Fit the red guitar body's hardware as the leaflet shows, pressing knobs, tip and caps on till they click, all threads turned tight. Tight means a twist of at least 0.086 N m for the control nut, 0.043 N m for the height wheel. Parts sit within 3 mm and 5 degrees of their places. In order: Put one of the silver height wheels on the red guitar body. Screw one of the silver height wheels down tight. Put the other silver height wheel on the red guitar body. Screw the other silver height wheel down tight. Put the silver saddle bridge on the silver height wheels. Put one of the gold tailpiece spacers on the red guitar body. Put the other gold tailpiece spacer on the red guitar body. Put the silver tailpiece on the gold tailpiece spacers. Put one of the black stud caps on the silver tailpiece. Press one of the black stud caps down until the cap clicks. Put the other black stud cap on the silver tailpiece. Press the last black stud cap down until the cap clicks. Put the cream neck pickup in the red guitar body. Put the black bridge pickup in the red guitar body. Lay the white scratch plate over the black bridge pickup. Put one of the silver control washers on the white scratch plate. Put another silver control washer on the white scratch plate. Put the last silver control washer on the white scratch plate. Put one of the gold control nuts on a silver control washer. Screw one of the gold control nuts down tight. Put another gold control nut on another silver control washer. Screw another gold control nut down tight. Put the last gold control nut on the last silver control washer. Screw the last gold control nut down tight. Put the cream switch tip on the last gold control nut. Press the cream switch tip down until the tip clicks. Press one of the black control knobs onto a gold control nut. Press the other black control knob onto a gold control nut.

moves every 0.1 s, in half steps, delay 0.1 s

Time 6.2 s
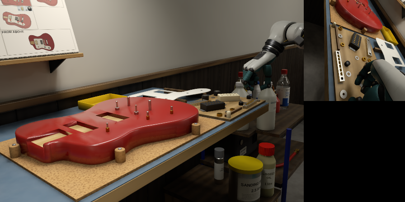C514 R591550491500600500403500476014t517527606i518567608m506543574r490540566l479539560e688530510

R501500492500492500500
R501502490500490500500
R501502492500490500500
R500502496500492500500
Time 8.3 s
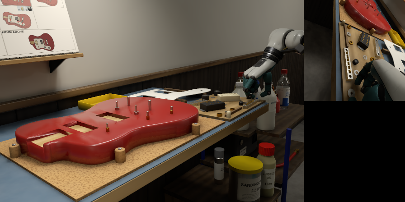C514 R592557489500600500405500469014t517527606i518567608m506543574r490540566l479539560e690529511

R500510498
R500510498
R500510498
R500510498
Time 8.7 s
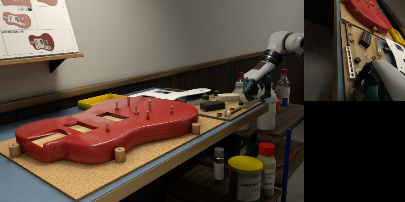C514 R592559489500600500405500469014t517527606i518567608m506543574r490540566l479539560e690529511

R500498498
Ri499501501
hold
R500498498
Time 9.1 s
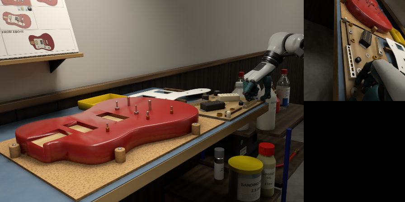C514 R592559489500600500405500469014t517527606i517567608m506543574r490540566l479539560e690529511

hold
hold
hold
R500496498
hold
R500496498
R500496498
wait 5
R500498500
hold
hold
